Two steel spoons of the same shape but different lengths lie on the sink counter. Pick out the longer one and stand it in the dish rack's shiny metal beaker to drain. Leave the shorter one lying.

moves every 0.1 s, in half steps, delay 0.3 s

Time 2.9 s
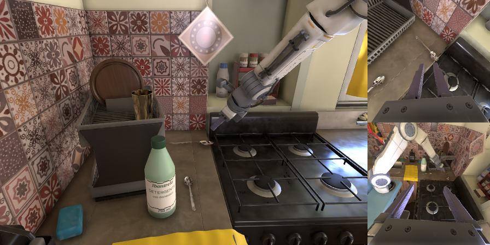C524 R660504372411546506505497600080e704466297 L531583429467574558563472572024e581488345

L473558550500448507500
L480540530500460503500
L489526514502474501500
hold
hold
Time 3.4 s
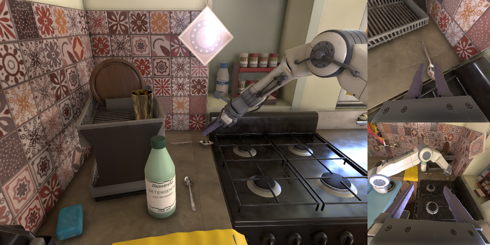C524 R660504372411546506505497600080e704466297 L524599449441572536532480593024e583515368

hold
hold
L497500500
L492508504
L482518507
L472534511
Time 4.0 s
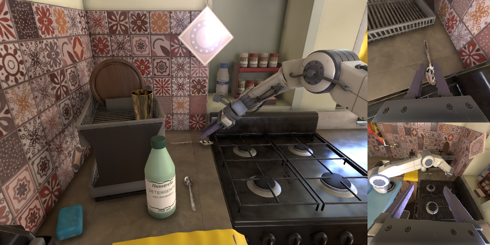C524 R660504372411546506505497600080e704466297 L522603451437571529521479596024e584522371

L463542517
L460546517
L461546519
L468538516
L473530513
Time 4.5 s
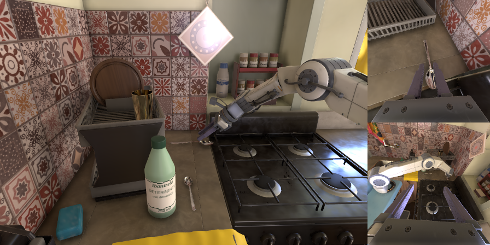C524 R660504372411546506505497600080e704466297 L519607452437572529521479596024e582528372

L481520509
L488514506
L494508505
L496506502
L496506502
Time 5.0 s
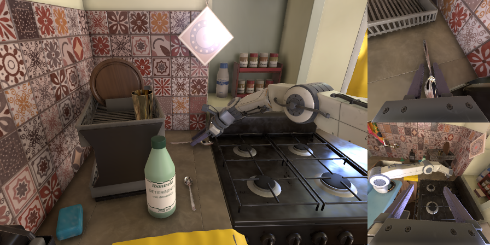C524 R660504372411546506505497600080e704466297 L512614455437572529521479596024e579542373

hold
L496506502500500500476
hold
hold
hold
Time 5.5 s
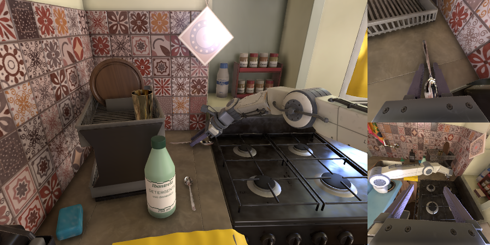C524 R661504372411546506505497600080e704466297 L512615456436572529521479596024e578545373

hold
hold
L500500490500502500500
L498498479500504500500
L498494459500508500500
L497490440500514500500
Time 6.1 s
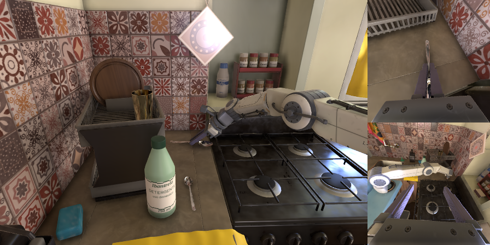C524 R660504372411546506505497600080e704466297 L511615456436571529521479596006e578546373

L496490428500516500500
L497496420500518497500
L500504423500518497500
L500508430500516497500
L500508446498512499500
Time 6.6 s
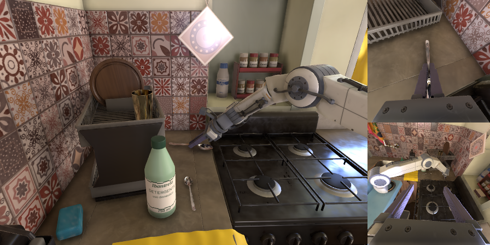C524 R660504372411546506505497600080e704466297 L510614447438571534528479594006e576530370

L500506463498508499500
hold
L500500490500502500520
hold
hold
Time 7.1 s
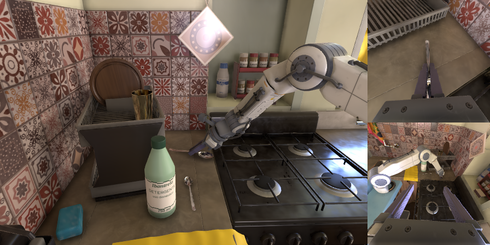C524 R660504372411546506505497600080e704466297 L510615435442571539536479591006e572519364

hold
L500502497498500499500
L494502498494500498500
L489502502489502494500
L479502505483502493500
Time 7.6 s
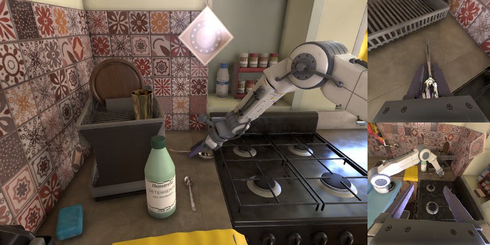C524 R660504372411546506505497600080e704466297 L510615435442571540537479591025e572518364

L474500511480504490500
L476498512478504489500
L476500515475506487500
L475508514472508484500
L476512515472508484500
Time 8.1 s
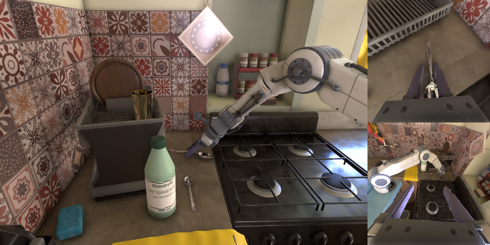C524 R660504372411546506505497600080e704466297 L507615435446577533537486592026e571520364

L483512513478508486500
L493508510486506489500
L496504505
hold
hold
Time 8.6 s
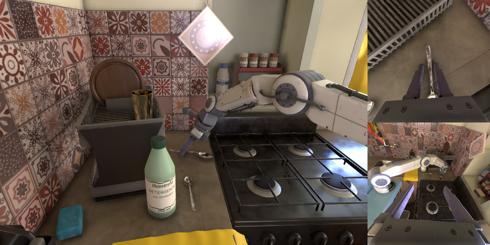C524 R660504372411546506505497600080e704466297 L502616438454586521540499592026e567533366

hold
hold
L497502500502500501474
hold
L499502502
L500502500500500500500
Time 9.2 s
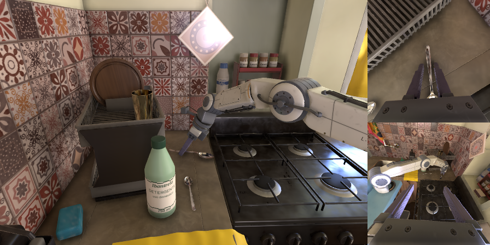C524 R660504372411546506505497600080e704466297 L502616438456588520541500591026e566537366

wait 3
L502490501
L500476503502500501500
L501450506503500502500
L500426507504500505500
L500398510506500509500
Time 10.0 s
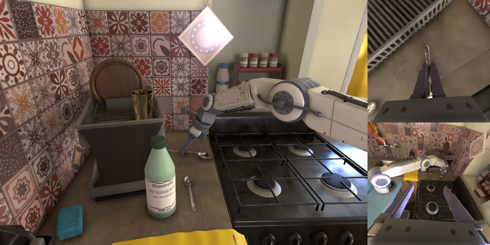C524 R660504372411546506505497600080e704466297 L502616438456588520541500591009e566537366

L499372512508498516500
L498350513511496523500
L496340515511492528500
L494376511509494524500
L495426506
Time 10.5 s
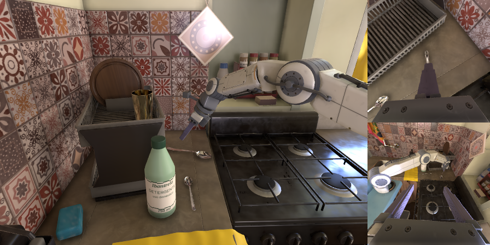C524 R660504372411546506505497600080e704466297 L501598440451584523540499592000e568526365

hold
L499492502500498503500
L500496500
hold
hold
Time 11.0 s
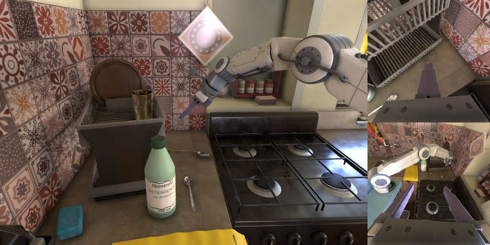C524 R660504372411546506505497600080e704466297 L501580442440576525538499593000e573514363

hold
L504508498498500499500
L510518493496502495500
L526532482494504488500
L539542471490506483528
L550558462488506476500
L551574461486506475500
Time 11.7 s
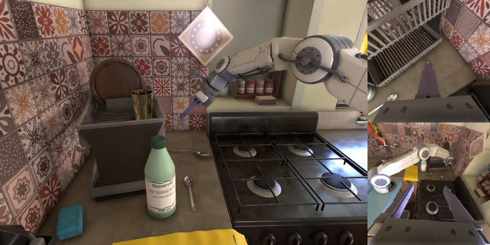C524 R660504372411546506505497600080e704466297 L501580441440576524537499593000e574515363

L537580470489504477500
L517576483493502482500
L502562494
L494544501
L496524502500500497500
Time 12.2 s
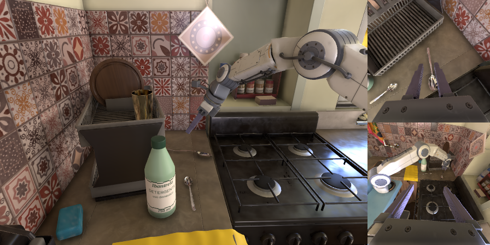C524 R660504372411546506505497600080e704466297 L510592435453586520541501591028e573512362

hold
hold
hold
L493512502500498500500
L488524506500496500500
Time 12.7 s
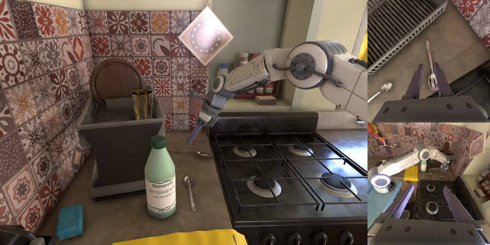C524 R660504372411546506505497600080e704466297 L510601435457588519541500591028e571517363

L480542510500494500500
L475552514500494500500
L472558514500494500500
L474558515500494500500
L476548515500494500500
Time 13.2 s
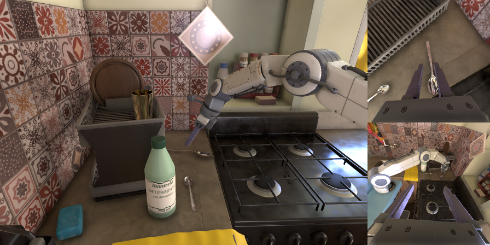C524 R660504372411546506505497600080e704466297 L508605436457588518539500592028e570521364

L482538511500494500500
L487526508
L494518505502496501500
L495512504
hold
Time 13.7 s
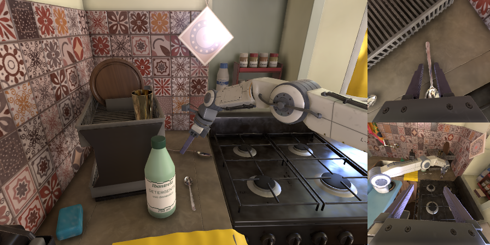C524 R660504372411546506505497600080e704466297 L503615438456589516535500594028e567538367

hold
hold
hold
L499504502500500500472
hold
hold
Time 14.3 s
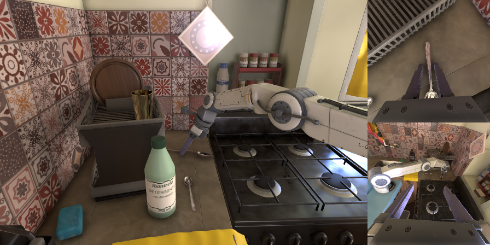C524 R660504372411546506505497600080e704466297 L502616439456588516534500594028e567543368

hold
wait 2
L497498500502500504500
L494490501504500511500
L490476500508500523500
L489462502511500536500
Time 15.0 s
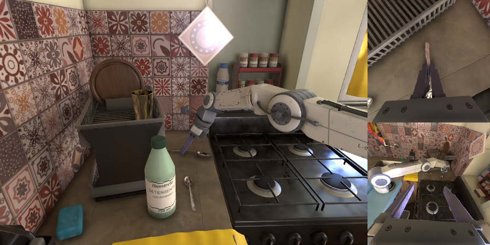C524 R660504372411546506505497600080e704466297 L502616439455588516533500594008e567544368

L490452503515500544500
L492446504518500550500
L496444505520502554500
L499442504522502558500
L502442504523502559500
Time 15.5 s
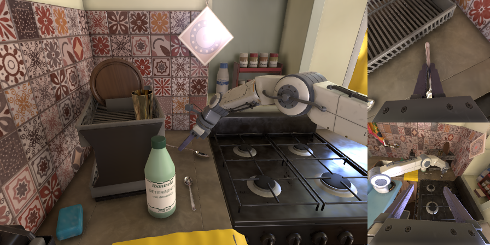C524 R660504372411546506505497600080e704466297 L500612439441579520533501594008e570532368

L505436504525502563500
L510428503527502567500
L516412502528502570500
L522392501526502566500
L516368502519500549500
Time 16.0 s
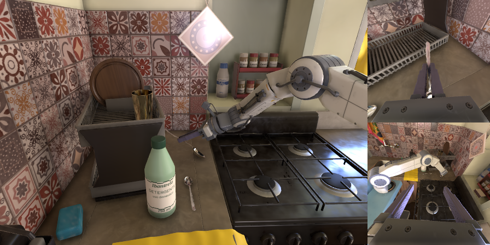C524 R660504372411546506505497600080e704466297 L499601439417547528533501595008e576525369

L508348503512498531500
L498338506
L491338506502496507500
L484338511
L480338513
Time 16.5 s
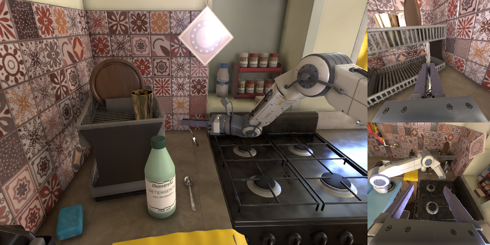C524 R660504372411546506505497600080e704466297 L502579439406507533533500594008e581522370

L476338519500496500500
L471342526
L463350533
L460366537502498501500
L455388541
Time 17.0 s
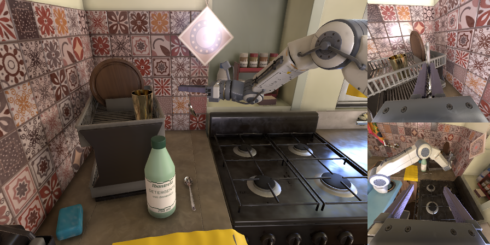C524 R660504372411546506505497600080e704466297 L499547441405504531531500595008e583507363

L456418542
L461446536499500502500
L473468527
L484484515
hold
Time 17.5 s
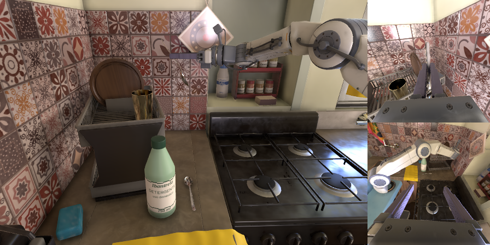C524 R660504372411546506505497600080e704466297 L491522449404504529529499596008e581509363

L498496503
hold
hold
hold
L493496490502496501500
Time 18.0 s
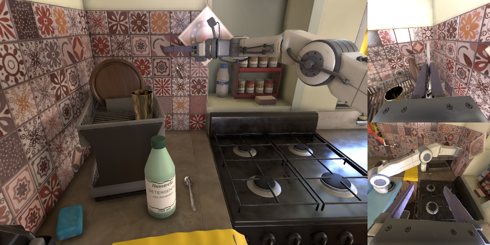C524 R660504372411546506505497600080e704466297 L487518452404504529529500596008e578517367

L481492479502494501500
L462484454500488503500
L444476434502484504500
L427470411502476507500
L416468395503472510500
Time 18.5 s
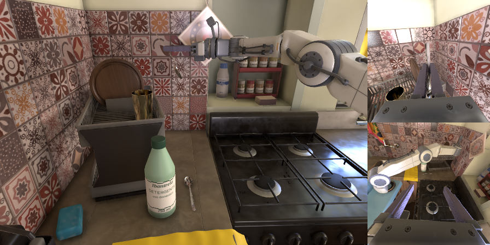C524 R660504372411546506505497600080e704466297 L486517450404503527527500596008e578517367

L412470383505468514500
L415476380504466518500
L428498392503466520500
L444524411500468520500
L466550445499478514500
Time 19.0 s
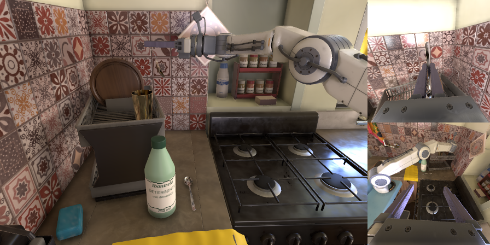C524 R660504372411546506505497600080e704466297 L471512432401497510510499599008e572515362

L483568473497488508500
L494578491498494503500
L500582497
L501580498
L503574500
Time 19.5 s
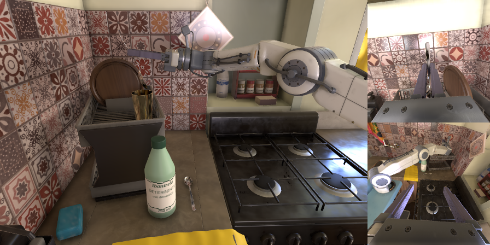C524 R660504372411546506505497600080e704466297 L462518418401487494494499600008e566520361

L503566500
L502558501
L502548501
L502538501
L503528500
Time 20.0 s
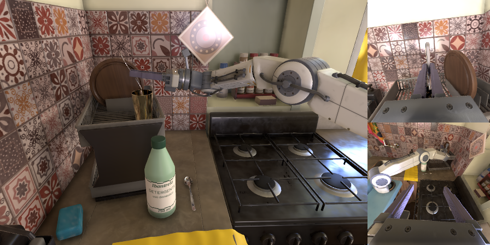C524 R660504372411546506505497600080e704466297 L462533418401487493493500600008e565525363

L503520500
L500512500
hold
hold
hold
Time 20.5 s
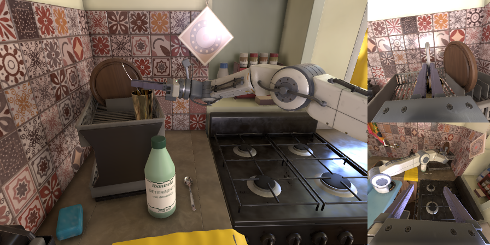C524 R660504372411546506505497600080e704466297 L462540418401487493493500600008e565529364

L500498500500502500536
hold
L510496500
L524492501
L548486503
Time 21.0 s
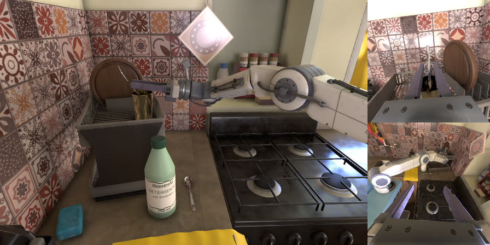C524 R660504372411546506505497600080e704466297 L462541418401487494494500600040e565529364

L569478504
L588466505
L599454504
L599448504
L589446504
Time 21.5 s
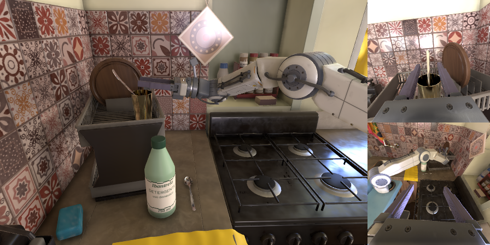C524 R660504372411546506505497600080e704466297 L470538419401487494494500600044e568523363

L568456503
L546466502
L527480500
hold
hold
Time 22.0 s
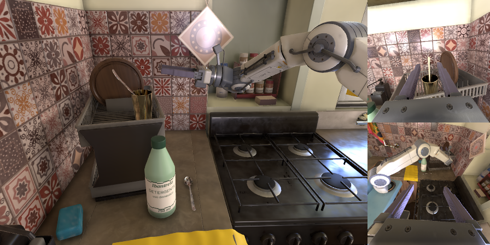C524 R660504372411546506505497600080e704466297 L487529420401487495495500600044e578509362

hold
L500500500
hold
hold
hold
